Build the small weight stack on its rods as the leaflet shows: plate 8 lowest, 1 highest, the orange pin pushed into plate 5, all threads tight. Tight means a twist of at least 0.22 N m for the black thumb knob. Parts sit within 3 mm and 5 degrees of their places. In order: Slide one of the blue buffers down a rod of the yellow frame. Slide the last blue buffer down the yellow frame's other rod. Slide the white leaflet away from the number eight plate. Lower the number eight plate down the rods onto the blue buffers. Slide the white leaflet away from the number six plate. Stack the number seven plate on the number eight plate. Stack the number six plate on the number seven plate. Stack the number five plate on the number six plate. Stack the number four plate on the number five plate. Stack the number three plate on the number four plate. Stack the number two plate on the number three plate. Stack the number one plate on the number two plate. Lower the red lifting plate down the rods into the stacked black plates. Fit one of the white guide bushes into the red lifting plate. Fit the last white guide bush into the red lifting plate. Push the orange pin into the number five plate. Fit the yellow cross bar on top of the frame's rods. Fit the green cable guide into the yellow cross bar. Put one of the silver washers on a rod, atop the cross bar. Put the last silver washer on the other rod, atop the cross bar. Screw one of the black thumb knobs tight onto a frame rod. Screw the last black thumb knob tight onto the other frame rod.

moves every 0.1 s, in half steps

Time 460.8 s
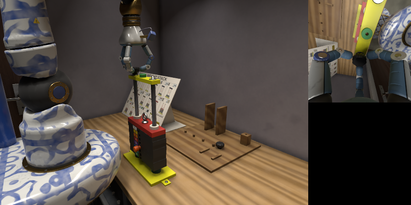C516 R481523420500600500404500471037t500474632i523513632m477513632e434440357

R500500500500502500500t500505500i496498500m504498500
R500500500500506500500m504498500
R500500500500510500500t500498500i496498500m504498500
R498500499500514500500t500501499i497498499m503498498
R500500500500530500500t500508496i490494494m510493493
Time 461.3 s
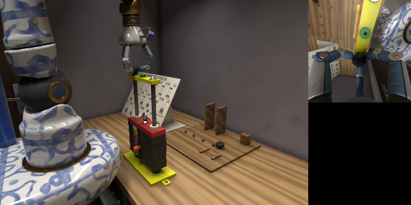C516 R481523420500600500403500478031t500475632i520511632m480512633e434440357

R500500500500550500500t500514493i484491489m516490488
R500500500500570500500t500510494i487493491m513492491
R500498500500588500500t500510494i487493491m513491491
R500498500502600501500t500512494i485492490m515490490
R500498500502610501500t500513492i483491488m517489487
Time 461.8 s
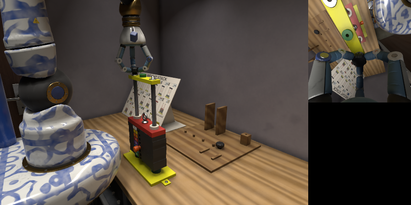C516 R481523421500600500410500544028t500477632i519510631m482511632e433440357

R501498498500614500500m517488487
R501498498499614502500t500513492
R501498498501612503500i483490488
R501498498502614501500
R499498497500614500500
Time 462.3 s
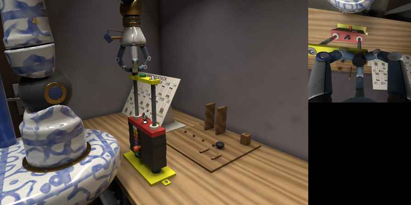C516 R481523421500600500494500600027t500478631i518511631m482511632e432440358

R499498497500614500500
R499498497500614500500
R499498497502614501500
R499498497502614501500
R498498499502614501500
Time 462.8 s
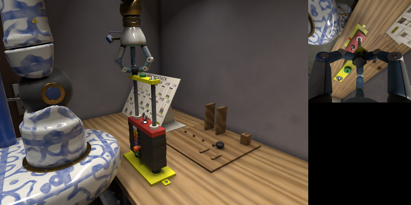C516 R481524421500600500584500554027t500478631i518511631m482512632e432440359

R498498499500614500500
R498498499500614500500
R498498499502612501500
R498498499502614501500
R498498499500614500500t500513493i483490487m516487487
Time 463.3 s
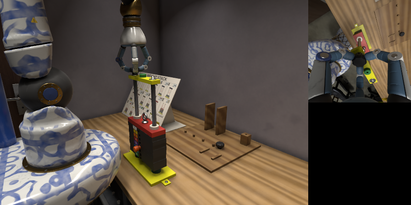C516 R481524420500600500589500454027t500478631i518511631m482511631e431440360

R498498499500612500500
R498498499500614500500
R497498501500614500500
R497498501500614500500
R497498501501606498500
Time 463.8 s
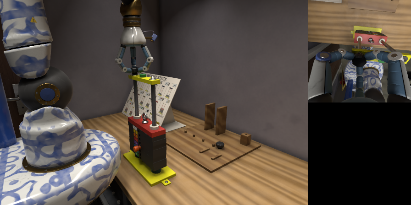C516 R481524420500600500504500400027t500478631i518511631m482511631e430440361

R497498501501566498500
R498498499500524500500
hold
hold
R499498502500494500500t500510494i487492491m513490491
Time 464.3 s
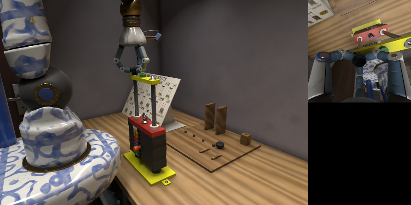C516 R481524420500600500474500404027t500478632i518510631m482511631e429440361

R499498502500490500500t500504498i495497497m505496497
R499498502500478500500t500499500i500499500m500500501
R499498502500464500500t500499500i501500500m499500500
R500500500500444500500t500498500i501500500m499501500
R500500500501422498500t500498499i501500499m498501499
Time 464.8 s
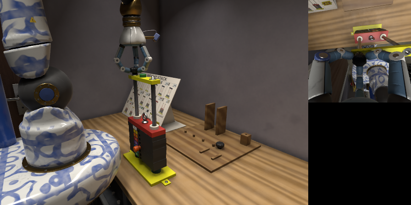C516 R481523420500600500501500400032t500475632i520512632m480512632e430440361

R500500500501402498500t500498499i502500499
R498500499500390500500t500499500
R500500500498386499500
R500498500498382499500
R500498500500382500500
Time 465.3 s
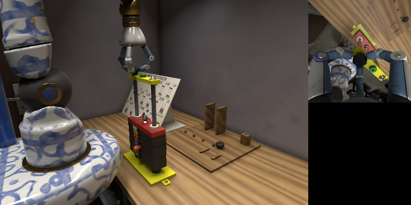C516 R481523420500600500585500447035t500473632i522512631m478513632e430440360

R500500500500384500500i499500500
R500500500500386500500
R500500500500384500500
R500500500500384500500
R500500500498384499500
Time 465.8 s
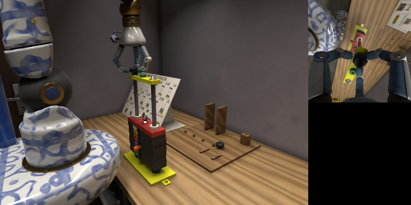C516 R481523420500600500587500549035t500473632i522512631m478513632e431440359

R500500500498382499500
R500500500500382500500
R500500500500384500500
R500500500500384500500
R500500500500384500500
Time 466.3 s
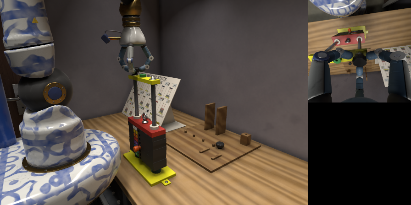C516 R481524420500600500497500600035t500473632i522512631m478513632e432440358

R500498500500382500500
R500498500501382498500
R500500500499382497500
R500500500498382499500i501500500m499500500
R500500500500382500500i501501501m499501501
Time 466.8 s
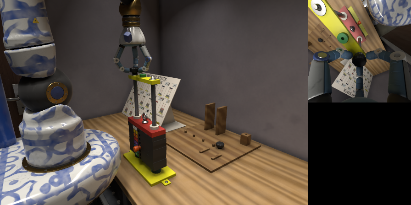C516 R481523420500600500410500543035t500473632i522512631m478513632e433440358

R501500498500384500500t500500501
R498500499501392498500i501501501
R500500500500432500500m499500500
R500500500500474500500
hold
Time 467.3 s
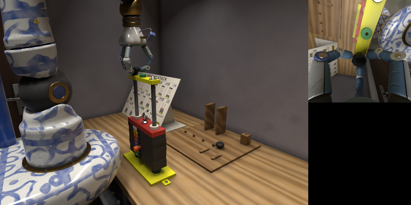C516 R481524420500600500404500471037t500473633i523513632m477513632e434440357

hold
R500498500500504500500t500503500i498499500m502499500
R500498500500506500500t500505500i496498500m504498500
R500500500500510500500t500505500m504498500
R500500500500516500500t500499499i496497500m504498500
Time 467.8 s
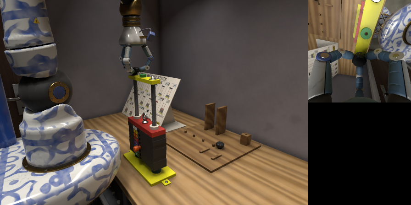C516 R481523420500600500403500475031t500476633i520512633m479512632e434440357

R500500500500530500500t500499499i500499500m500499500
R500500500500548500500t500505496i492496495m507495495
R500500500500570500500t500512494i485493490m514491490
R500500500500588500500t500514492i482491487m517489487
R500498500500604500500t500514493i482490487m518488487
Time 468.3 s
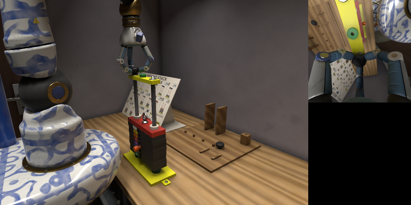C516 R481524420500600500403500526028t500477631i518510631m481512631e433440357

R500498500500614500500
R500498500502618501500
R501498498502620501500m517488487
R501498498501618503500
R501498498499610502500
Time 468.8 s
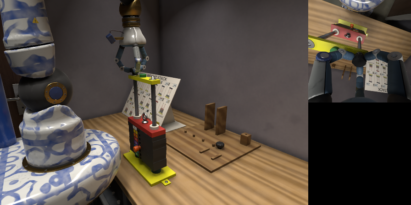C516 R481524421500600500478500597027t500478632i518510631m482512631e433440358

R499498497500570500500
R499498497502526501500
hold
hold
R499498497500546500500
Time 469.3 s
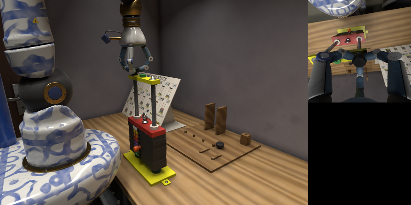C516 R481524421500600500509500600027t500478632i518511631m482512631e432440358

R499498497500592500500
R499498497500610500500
R499498497502606501500
R499498497502566501500i482490487m516486487
R498498499500524500500
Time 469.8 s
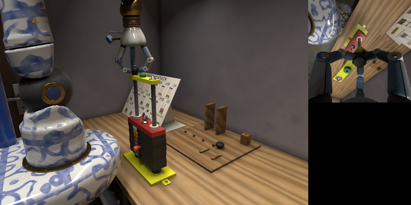C516 R481524421500600500579500562027t500478632i519510632m482512631e432440359

hold
hold
R498498499500546500500
R498498499500592500500i481491486m515485486
R498498499503610499500
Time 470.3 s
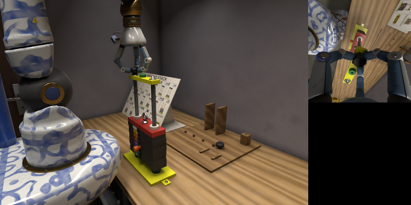C516 R481524421500600499595500531027t500478632i519509632m482513631e432440360

R498498499503606499500
R498498499500568500500i479494486m514483487
R498498499500528500500
Ri477497486m512481487
hold
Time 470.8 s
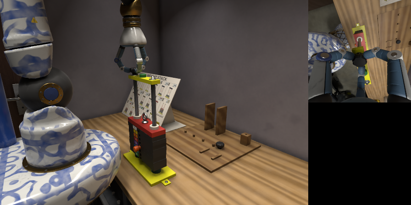C516 R481524420500600500598500481027t500478632i521506631m485515631e431440360

R498498499500508500500i477498486m511480487
R498498499500548500500
R498498499500590500500i477499486m511479487
R498498499500612500500
R498498499500610500500i476500486m510477486
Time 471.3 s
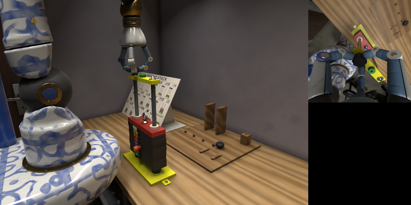C516 R481524421500600500576500435027t500478632i521503631m485516631e431440360

R497498498500570500500i476504487
R495498497500528500500i478505488m507473485
Ri478507488m507471485
hold
Rt500510494i483504491m506477490
Rt500504498i495500498m503493497
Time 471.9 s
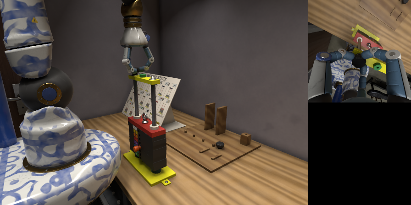C516 R482524421500600500553501415026t500478632i519502630m488519630e431440360

Rt500499500i501500500m499500500
Rt500499500i500501500m498500500
Rt500498500i500502500
Rt500498500i500503500m497500500
Rt500495500i504506500m494501501
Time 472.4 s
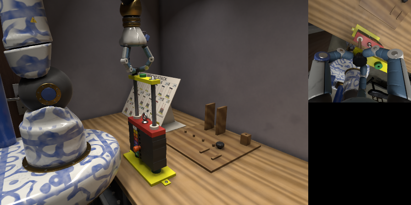C516 R481524421500600500552500415033t500475632i524503631m485520631e430440360

Ri505507500m491498501
Ri505508500m492496501
Ri500508501m495496501
Ri498505501m497497501
hold
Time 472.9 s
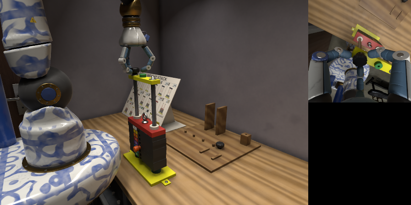C516 R481524420500600500552500415042t500471632i527514632m476516632e430440360

hold
R500482500t500497500i502502500m497501500
R504462500
R520436503500494500500
R539416505500486500500
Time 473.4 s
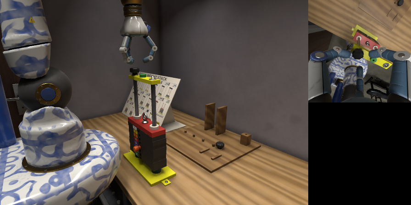C516 R483513421500600501555500416047t500468632i528516632m473516633e430440360

R561408507498476499500
R578416510498470499500
R589456512499466502500
R596500512500462500500
R596546512498460499500
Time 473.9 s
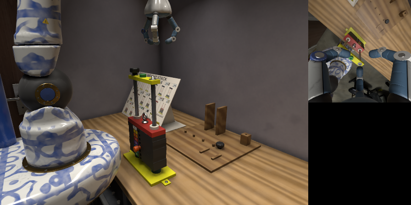C516 R505502424500600500577500436048t500468632i528516632m473516633e444441367

R590582510499460497500
R581604509501464498500
R574612510501466498500e573522523
R571614510501466498500
R570614508501468498500
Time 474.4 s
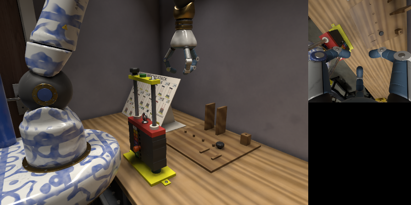C516 R524527426499600500592501461048t500468632i528516632m473516633e464446375

R568614508501468498500
R568614508502468497500
R570616508500468496500
R569616509499468497500
R569616509501468498500
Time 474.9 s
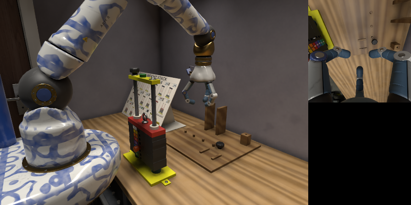C516 R544560429499600499600501493048t500468632i528516632m473516633e486460382

R568614508501468498500
R566612507502468497500
R565610509502470497500e567588513
R556594508501474498500e556584508
R544576505501478498500
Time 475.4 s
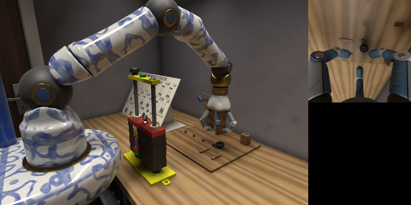C516 R561587431499600500598501518048t500468632i528516632m473516633e504483387

R528552503502484497500
R518534501502490497500
R509516501
hold
hold
hold
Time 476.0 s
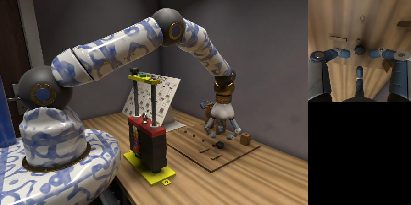C516 R564593432500600501597500524048t500468632i528516632m473516633e508490388

R499510502
R498522503497500501500
R498536503
R498542503
R499536502
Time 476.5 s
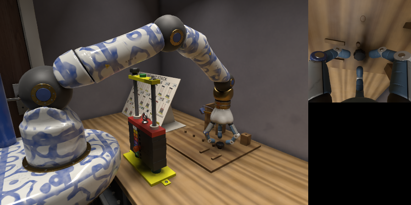C516 R564600432500600499597501524048t500468632i528516632m473516633e509495390

R499522502
R500512500
R500502500
hold
hold
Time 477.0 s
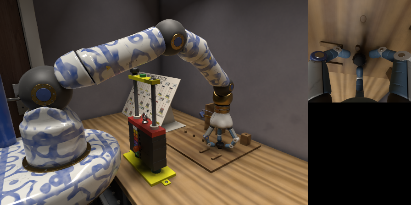C516 R564603432500600499597500524048t500468632i528516632m473516633e510497390

Rt500502500i497499500m502498500
Rt500505500i495498500m504497500
hold
Rt500502500i496498500m504498500
Rt500505500i496497500m504498500
Rt500505500m504498500
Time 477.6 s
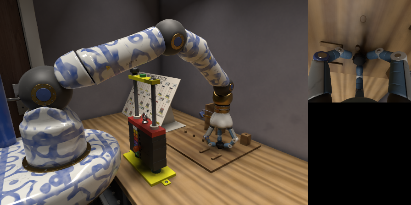C516 R564603432500600499597500524036t500473632i522513632m478513633e510496390

Ri496497500m504497500
Rt500500501i496498500m504497500
Rt500501499i497498498m504498498
Rt500506496i491495494m510495493
Rt500512493i485491489m516491488
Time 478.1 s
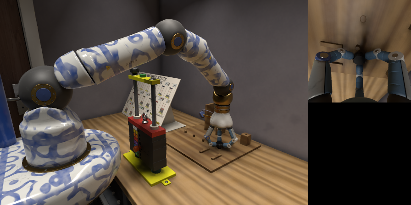C516 R564603432500600499597500524029t500476632i520511632m481511632e510496390

Rt500512493i484491489m517491488
Rm516491490
R500496500
R500492500t500508496i489494494m511493494
R500486500t500507496m510494494
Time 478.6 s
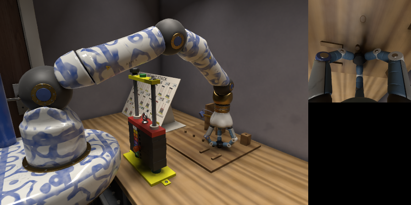C516 R564602432500600499597500524028t500477632i519511631m481511632e509496390

R500482500
R498478499
R498472499
R498466499
R495460497500496500500
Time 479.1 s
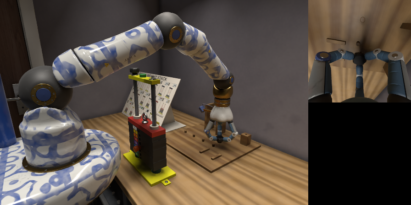C516 R563596432500600500597500524028t500477632i519511631m481511632e508492389

R480440490500482500500
R461416479500468500500
R443400470499456502500t500508495i488494493m511493493
R433396464499448502500t500509495i487493492m513492492
R431396463499444502500t500511494i485492490m515491490e443414440
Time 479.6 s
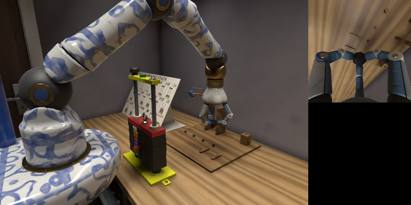C516 R553574426501600500585499553028t500477632i519511631m481511632e498471380

R428394461498442503500t500511493i485491489m515491489
R428394461498440503500
R429396464500442504500
R429396464500442504500
R425396461498442503500
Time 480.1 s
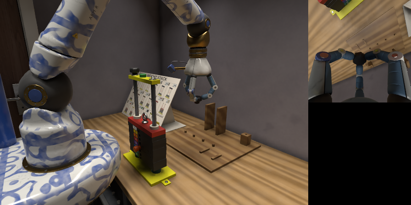C516 R534546416501600500546499589028t500477631i519511631m481511632e477451366

R424400459498440503500
R418404457498438503500
R413414454499440502500
R413428454499444502500
R420448458498450503500
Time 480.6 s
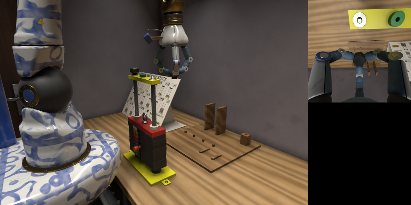C516 R512523404502600500493500600028t500477631i519511631m481511632e442440365

R432466466500460504500
R452480475500472504500
R470488484499482502500
R486496492499492502500
Rt500508496i489493494m511493494
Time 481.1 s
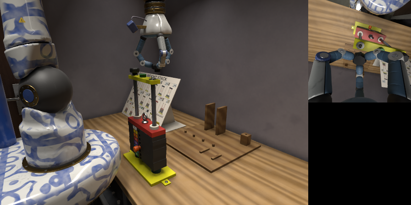C516 R500518398501600500471500596028t500477631i519511631m481511632e426441368

Rt500507496i490494494m510493494
R500498500499500502500
R500498500
hold
R500500500
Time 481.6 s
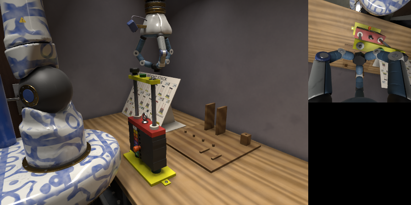C516 R500518398500600499471500596028t500477632i519510631m481510632e426441368

R494504494
R487508490
R484512488
R484514488
R491514492
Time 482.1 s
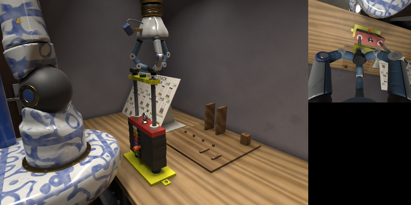C516 R498520396500600500471500596028t500477632i519510631m481510632e423441369

R496512495
R498508499502508501500
R500504500502518501500t500508496i489493493m511493493
R500504500500534500500t500510495i488492492m513492492
R500504500500550500500t500511494i486491490m515491490e493502515
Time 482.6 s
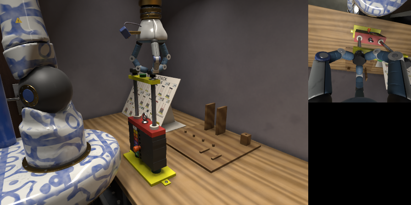C516 R497521396500600500484500599028t500477631i519510631m481510632e422441369

R498504499500570500500i485491490
R498504499500588500500
R499504497502602501500e493506524
R499504497502608501500
R498504499500610500500e491508534
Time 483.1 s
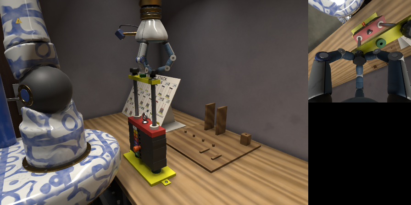C516 R497522395500600500560500580028t500477631i519511631m481511632e420443375

R499502497500608500500
R499502497502610501500e489512545
R498502499502608501500
R498502499500610500500e487520555
R498502499500610500500
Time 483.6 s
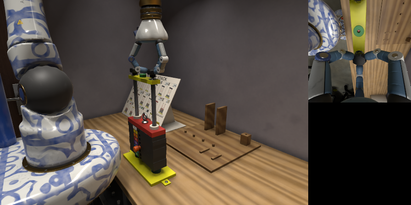C516 R497522395500600500600500492028t500477631i519510631m481511631e418446387

R498502499500610500500e489530568
R498502499500610500500
R498502499500610500500e497542578
R498502499500610500500
R498502499500612500500e506550579
